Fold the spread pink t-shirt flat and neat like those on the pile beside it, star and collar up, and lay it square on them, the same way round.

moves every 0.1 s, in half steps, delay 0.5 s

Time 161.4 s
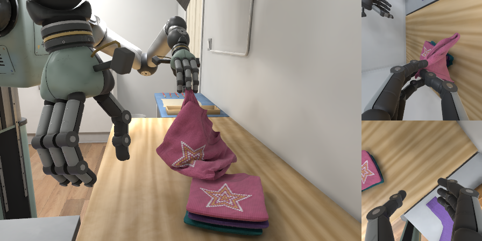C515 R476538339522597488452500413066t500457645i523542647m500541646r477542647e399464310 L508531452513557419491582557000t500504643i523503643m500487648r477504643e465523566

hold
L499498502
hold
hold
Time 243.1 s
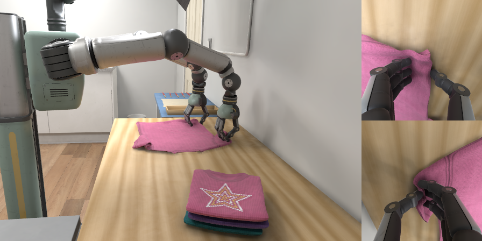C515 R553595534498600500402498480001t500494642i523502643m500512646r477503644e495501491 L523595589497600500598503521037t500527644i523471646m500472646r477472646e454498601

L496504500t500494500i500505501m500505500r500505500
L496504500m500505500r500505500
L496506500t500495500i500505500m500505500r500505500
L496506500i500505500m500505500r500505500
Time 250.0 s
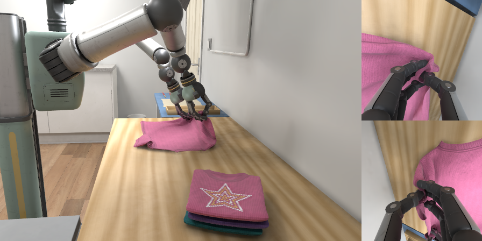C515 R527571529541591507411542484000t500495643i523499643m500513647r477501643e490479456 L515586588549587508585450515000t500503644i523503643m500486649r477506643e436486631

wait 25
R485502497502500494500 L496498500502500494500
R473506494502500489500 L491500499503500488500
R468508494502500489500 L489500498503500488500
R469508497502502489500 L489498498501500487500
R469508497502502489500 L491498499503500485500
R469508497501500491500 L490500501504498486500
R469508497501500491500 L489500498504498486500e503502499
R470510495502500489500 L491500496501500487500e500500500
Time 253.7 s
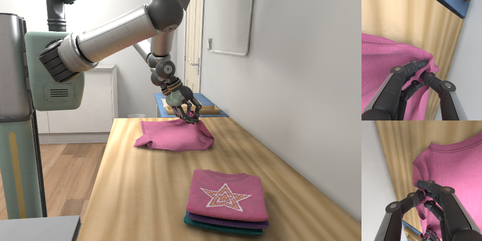C515 R516575527553584509417554486000t500495643i523499643m500513647r477501643e490479458 L513586588563576512575436513000t500503644i523503643m500486649r477506643e435487633

R474522495501500491500 L489502498503500492500
R474520495501500491500 L489504498503500492500
R481520497503500492500 L492504497503500492500
R485518497502500494500 L494502498502500494500
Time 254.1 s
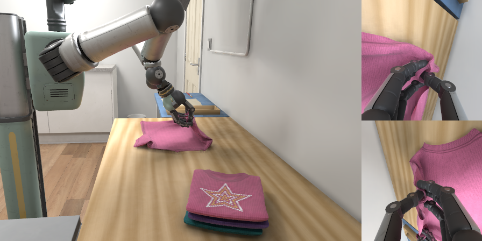C515 R510579526559580511421560487000t500495643i523499643m500513647r477501643e491479464 L511586588570570512569429513000t500503644i523503643m500486649r477506643e435488634

R487518499500500496500e501508539 L494502498500500496500
R487516499500500496500e497502541 L491502499500500496500
Re495500526
hold
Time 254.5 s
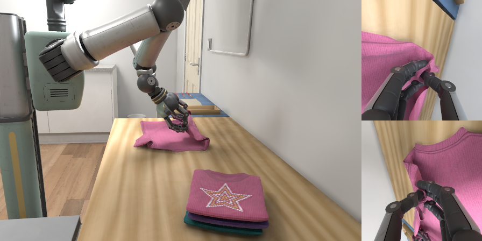C515 R506584526564576512425565487000t500495643i523499643m500513647r477501643e491479474 L510587588574566513565425511000t500503644i523503643m500486649r477506643e436489634

hold
hold
hold
hold
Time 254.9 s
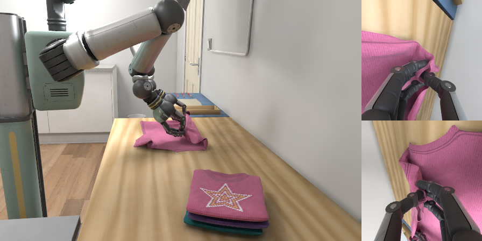C515 R504587526566574512427567487000t500495643i523499643m500513647r477501643e491480481 L509588587575564513563423511000t500503644i523503643m500486649r477506643e436490634

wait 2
L497496498499500502500t500489493i500499500m500515494r500500501
L494496498500500504500t500494497i500496502m500513496r500496502
L491496499498500506500t500505500i500490503m500507497r500488503
L492494497497500508500t500505501i500492503m500508498
L489496498497500512500t500508501i500490502m500505498r500488502
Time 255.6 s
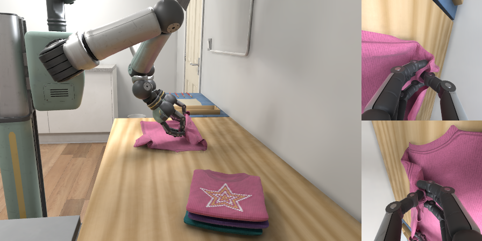C515 R504587526566574512427567487000t500495643i523499643m500513647r477501643e491479481 L509587587575564513563423511000t500503644i523503643m500486649r477506643e436490634

L489498498497500519500i500496501m500506498r500495501
L489498498496500521500t500508501i500495501m500501498r500494501
R498500499 L488498497496500521500t500504500i500498500m500501498r500498500
L487500499496500521500t500505500i500495500m500496500r500495500
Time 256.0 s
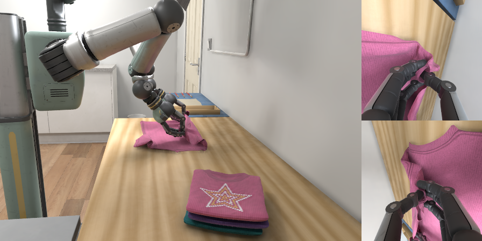C515 R504587526566574512427567487000t500495643i523499643m500513647r477501643e491479481 L507587587572568513567427512000t500506644i523496646m500488648r477497646e435489634

L489500498496500521500t500500499i500498500r500498500
L489498498496500521500t500503500i500495500m500494501r500495500
L488498497496500521500t500501500i500498500m500496501r500498500
L487500499497500524500t500504500i500495500m500494500r500495500
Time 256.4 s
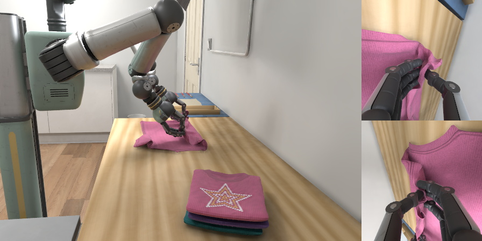C515 R505587526566574512427567487000t500495643i523499643m500513647r477501643e491479481 L505587587561578511577438514004t500514645i523490647m500492646r477490647e434487634

L488502500497500524500t500501500i500498500m500498500r500498500
L487502499497500524500t500504500i500495500m500496500r500496500e506496490
L486502500495500526500t500502500i500498500m500499500r500499500e508496488
L488502500495500523500t500505500i500495500m500495500r500496500e510500488
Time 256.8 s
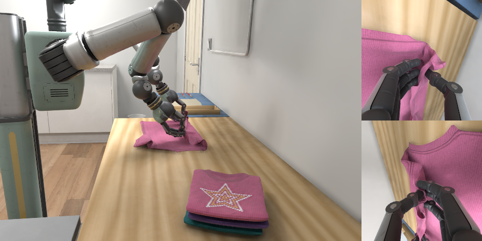C515 R505587526566574512427567487000t500495643i523499643m500513647r477501643e491480481 L502588586548587508586451515011t500516645i523486647m500486647r477486647e433485634

L488502500495500523500t500507500i500493500m500493500r500493500
L484502499496500521500t500510500i500491500m500490500r500490500
L482502498497500519500t500511500i500489500m500489500r500489500
L482500498498500518500i500492500
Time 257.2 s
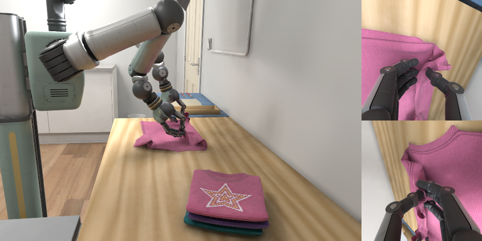C515 R505587526566574512427567487000t500495643i523499643m500513647r477501643e491480481 L500588586533594506593466516017t500518645i523483647m500483647r477483647e435484632

L481500500498500518500
L481502500495500518500
L479502499495500518500
R497498501 L479500499499500513500
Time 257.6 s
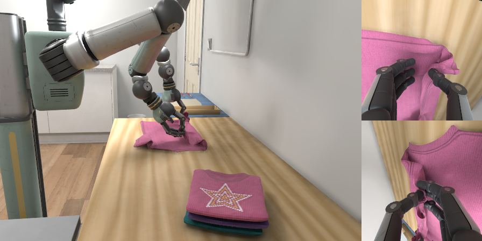C515 R505587526566574512427567487000t500495643i523499643m500513647r477501643e491479481 L497589586517599503597483517033t500526645i523475647m500475647r477475647e436484630

L478498498500500507500
L476498497498500506500
L478498498498500506500
L475500498498500506500
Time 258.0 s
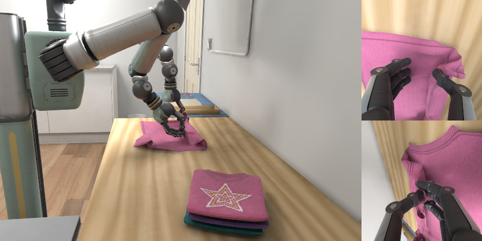C515 R505587525566574512427567487000t500495643i523499643m500513647r477501643e491479481 L493590586503600500598497517045t500532645i523469647m500469647r477469647e438485628

L475498498500500504500
L475490498
L472480499501500498500t500501500r500499500
L469476499
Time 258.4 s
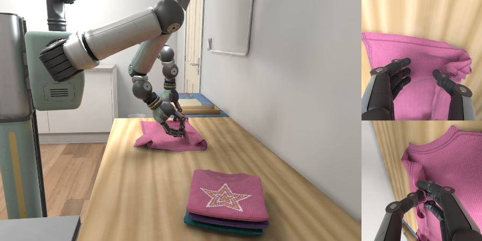C515 R504587526566574512427567487000t500495643i523499643m500513647r477501643e491479481 L488590586496600499598504517046t500533645i523469647m500469647r477469647e438485629

L469478499499500497500
L471478498499500497500
L473480497499500497500e483484508
L484486499501500498500
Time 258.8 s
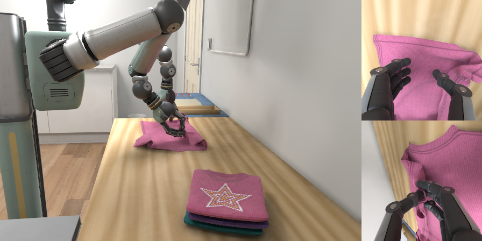C515 R505587526566574512427567487000t500495643i523499643m500513647r477501643e491479481 L482588586494600499598506517046t500533645i523469647m500469647r477469647e435484631

hold
hold
hold
hold
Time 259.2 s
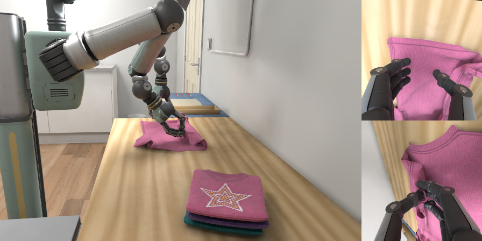C515 R504587526566574512427567487000t500495643i523499643m500513647r477501643e491480481 L476584586497600499598504517046t500533645i523469647m500469647r477468647e431481635

hold
L498500496
hold
hold
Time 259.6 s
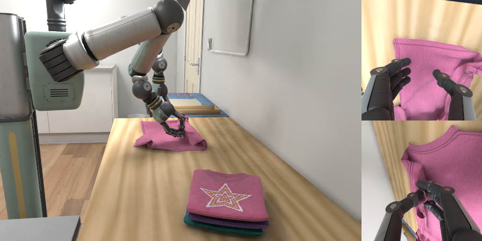C515 R504587526566574512427567487000t500495643i523499643m500513647r477501643e491479481 L476583586497600499598503517046t500533645i523469647m500469647r477468647e430480635

hold
R496498500499500502500t500509495i500501500m500487495r500501500 L504494500500492500500t500499500r500501500
R494498498t500503498i500505501m500490497r500504501 L510492499500484500500
R494496498500500504500t500493502i500512503m500498499r500511503 L514492497501480498500i500501500m500501500
R492498497498500506500i500509503m500497499r500508503 L514492497501480498500t500498500i500502500m500502500r500502500
R489498498499500509500t500490502i500509502m500501499r500509502 L513492499501480498500t500497500
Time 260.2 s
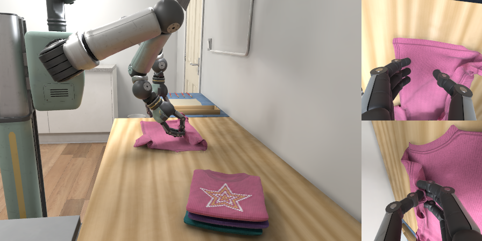C515 R504587526566574512427567487000t500495643i523499643m500513647r477501643e491479481 L476583585497600499598503517046t500533645i523469647m500469647r477468647e430480635

R485498497497500515500i500504501m500500499r500503501 L512492500500480500500t500499500
R485498497496500517500t500494501i500506501m500503500r500505501 L513490499500482500500t500497500i500502500m500502500r500502500
R485500497496500517500t500498500i500502500m500501500r500502500 L511490498501482498500t500499500
R484500499497500519500t500496500i500505500m500505500r500505500 L513492499501480498500t500496499r500502499
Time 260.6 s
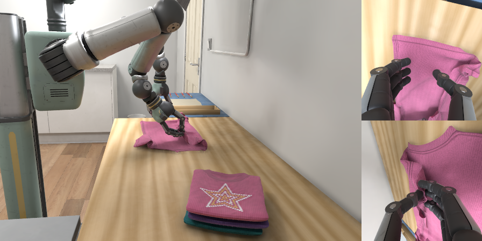C515 R504587525564576511425565487002t500492643i523506645m500512647r477507645e491479479 L478582585497600499596503529045t500533645i523469647m500469647r477469647e431480634

R484498499497500519500t500499500i500502500m500502500r500502500 L513492499501480498500t500499500i500501500m500501500r500501500
R487498499498500518500t500496500i500505500m500505500r500504500 L513492499501480498500i500501500
R485498497496500517500t500499500i500502500m500501500r500502500 L513492499501480498500i500502500m500501500r500501500
R482500498497500519500t500495500i500504500m500504500r500505500 L513492499498482499500t500497500m500502500r500502500
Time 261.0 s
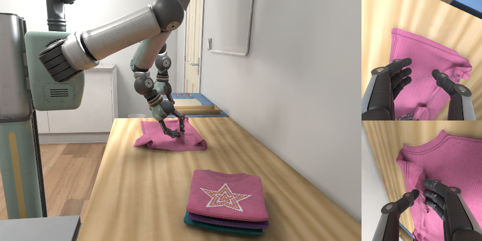C515 R501587525555583509419556486011t500484645i523513647m500513646r477513647e491478472 L481580585498600499591503542041t500530645i523471647m500471647r477471647e432480633

R481502500496500521500t500498500i500501500m500501500r500502500 L513490499498482499500t500499500
R481502500496500521500t500495500i500504500m500504500r500504500 L513490499501480498500t500497500i500502500
R479502499496500521500t500499500i500501500m500502500r500501500 L511492498501480498500t500499500m500501500r500501500
R479504499496500521500t500496500i500504500m500505500r500504500 L513492499501480498500i500501500m500501500
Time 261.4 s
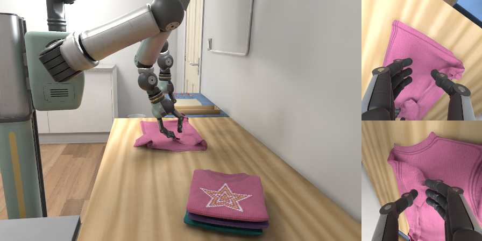C515 R498587525543590507411544485018t500482645i523517646m500517646r477517647e491478466 L485579585499600500583501556039t500529645i523472647m500472647r477472647e433481632

R481504500497500519500t500493500i500507500m500507500r500507500 L512492500500482500500t500499500i500501500m500502500r500501500
R481502500498500518500t500490500i500510500m500510500r500510500 L512492500500482500500m500501500r500501500
R479500499496500517500e500500496 L513492499501480498500i500501500m500501500r500502500e509496487
R478500498497500515500 L514496497501476498500t500498500i500501500m500501500e507488481
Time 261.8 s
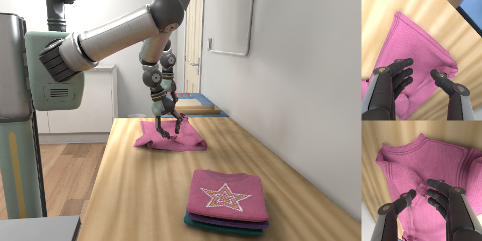C515 R493588524529596505406529484024t500478645i523520647m500520646r477520647e491479462 L488577584500600499574501567035t500527645i523474647m500474647r477474647e434481631

R478500498497500515500 L513498499500474500500t500494498i500503499m500503499r500503499e507488481
R478500498497500515500 L513498499500472500500t500499500i500501500m500501500r500501500e508494484
R479500499497500515500 L515498498500472500500t500497500i500502500m500502500r500502500
R479500499497500512500 L514500500500472500500t500501501i500500501m500500501r500500501
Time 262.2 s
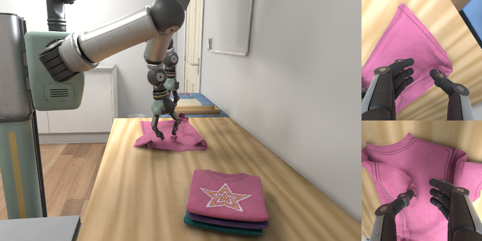C515 R489589524513599502402513483042t500470645i523529647m500529647r477529647e491481460 L491576584500600500562500579033t500526645i523475647m500475647r477475647e436481629

R482498498498500511500 L513500499500472500500t500499500i500501500m500501500r500501500
R482496498499500509500 L513500499498472499500t500494498i500504499m500503499r500503499
R481496497499500509500 L514500500500472500500t500499500i500503500m500503500r500502500
R479496499499500509500 L514500500500472500500t500498500i500502500m500501500r500502500
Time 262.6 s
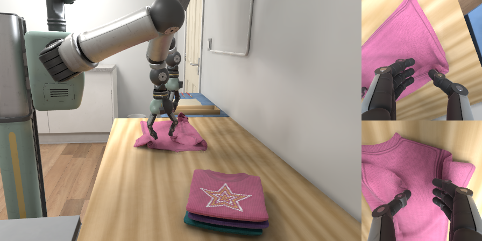C515 R484589524503600501402503483045t500468645i523531647m500531647r477531647e491481459 L495576584500600500546500589028t500523644i523477646m500477646r477477646e437479625

R481494497497500508500 L514498497501472498500t500501501r500500501
R479488496 L514500497501472498500r500501500e508498484
R478480493501500498500 L513500499500472500500t500496499i500503499m500503499r500503499e507488478
R479476491502500494500 L514498500500472500500t500499500i500502500m500502500r500502500
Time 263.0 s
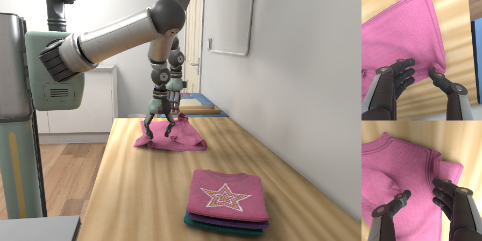C515 R480589523494600499402494483046t500468645i523531647m500531647r477531647e491482459 L499576584500600500524500597023t500520644i523480646m500479646r477479646e439482624

R479474491t500499500i500501500 L513498499500472500500t500497500r500502500
R478476493500500496500 L513502499498472499500t500501501m500500501r500500501
R480476494500500496500 L514500500498472499500
R477476495500500496500 L514498500500472500500t500497499i500502499m500502499r500503499
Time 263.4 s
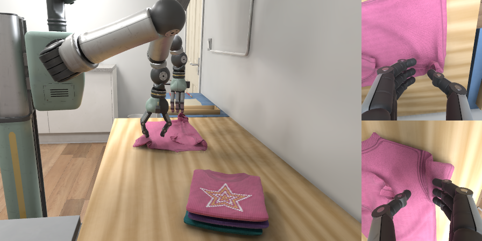C515 R476587523491600498402491483046t500468645i523531647m500531647r477531647e491481458 L502576583500600500505500600024t500521645i523480646m500479646r477480647e441481621

R478476493500500496500 L513500499500472500500t500499500i500501500m500502500r500502500
R479476491500500496500e488478497 L513500499501472498500t500499500m500501500r500502500e510500480
R480478494500500496500 L513498499501474498500t500494498i500503499m500503499r500503499e508492477
R486486496 L507498500500486500500t500500501i500501500m500501500r500501500e505496484
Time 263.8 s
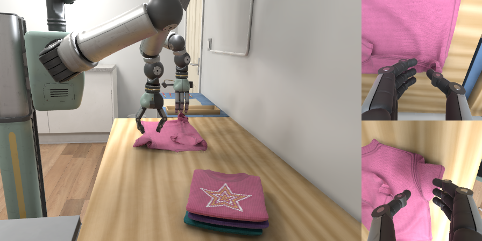C515 R472581521495600499402495483046t500467645i523531647m500531647r477531647e489478456 L506576583500600499481501598021t500520645i523482646m500481647r477481647e443483619

R494494498 Lt500498500m500501500r500502500
Lt500495498i500503499m500503499r500504499
Lt500500501i500499500m500499500r500499500
Lt500502501i500500501m500500501
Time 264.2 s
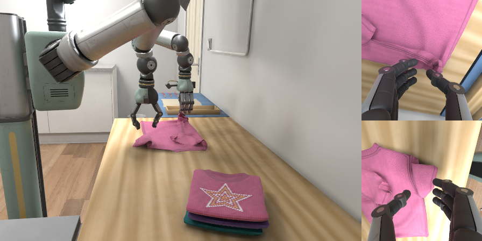C515 R468577520499600500401499483046t500467645i523531647m500531647r477531647e486473455 L509577583500600500463500593018t500518644i523483646m500482646r477483647e444483616

L495508497
L493520496501502498500
L493528496500504500500
L495526497500504500500
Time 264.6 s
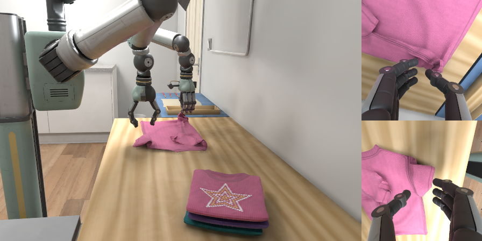C515 R467576519499600500401499483046t500467645i523531647m500531647r477531647e486473455 L510577583500600500459500591012t500515644i523485646m500484646r477487646e445483615

L495526497500504500500
L493526496500504500500
L493526496501504498500
L494526494501504498500
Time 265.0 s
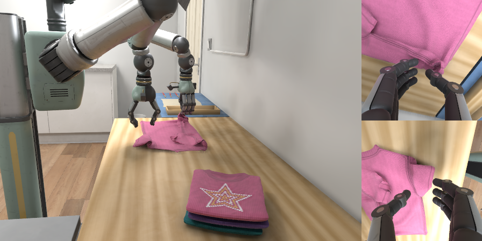C515 R467576519499600500401499483046t500467645i523531647m500531647r477531647e486473455 L509581582500600500461500592015t500517645i523484647m500484647r477484646e445485615

L495526497500504500500
L495524497500504500500
L497514498
hold
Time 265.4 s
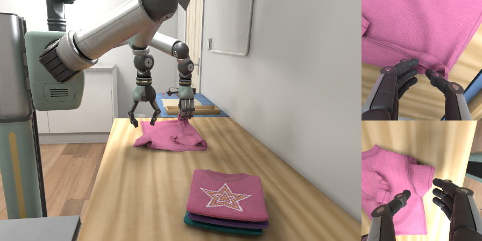C515 R467576519499600500401499483046t500467645i523531647m500531647r477531647e486473455 L508586581500600500463500593015t500517645i523484647m500484647r477484646e446488616

hold
hold
L497498501
L497500501
